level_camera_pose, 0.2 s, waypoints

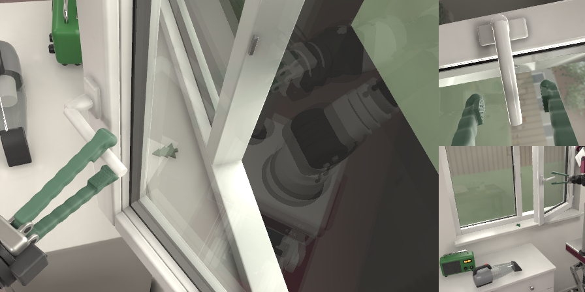R -59 537 319, 60 0 80, -2 -100 1, 70. Camera 1174, 14 83 55, 99 -16 0
R485634330560500580498400501070

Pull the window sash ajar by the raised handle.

R482634325560499580497400501070
